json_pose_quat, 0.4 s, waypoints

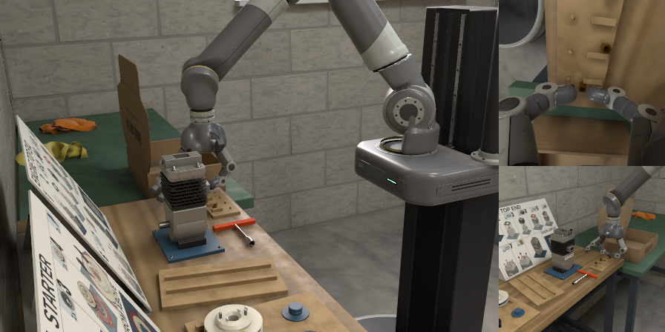R 530 -173 871, 0 0 -100, 100 6 0, 12, tips 0 -19 158, 30 124 157, 0 17 160, -30 125 157. Base. Camera 898 1036 1364, -35 -88 -33, -92 38 -2
{"arm": {"position": [0.530, -0.173, 0.871], "rotation": [0.001, -0.684, -0.729, 0.000], "gripper": 0.012, "thumb": [0.000, -0.019, 0.158], "index": [0.030, 0.124, 0.157], "middle": [0.000, 0.017, 0.160], "ring": [-0.030, 0.125, 0.157]}, "base": [0.000, 0.000, 0.000]}

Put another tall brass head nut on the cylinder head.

{"arm": {"position": [0.531, -0.173, 0.871], "gripper": 0.000, "thumb": [0.000, -0.013, 0.158], "index": [0.030, 0.123, 0.158], "middle": [0.000, 0.010, 0.160]}}
